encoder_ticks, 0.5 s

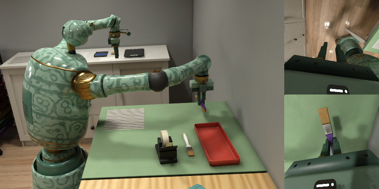R joints 117 45 -99 59 -120 110 -85, 662 -409 65, 0 -2 -100, 88 -47 1, 11. L joints 138 44 -94 105 158 -125 75, 509 202 209, 0 0 -100, -51 -86 0, 27. Torso joints 144. Base. Camera -286 -1426 738, 46 79 -41, 85 -53 -5
3381,2564,924,2718,680,3304,1082,11,3614,2549,981,3238,3840,630,2900,27,144,0,0,2048

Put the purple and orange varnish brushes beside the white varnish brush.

3380,2564,925,2717,680,3304,1083,0,3614,2548,981,3238,3840,630,2900,27,144,-44,-47,2044
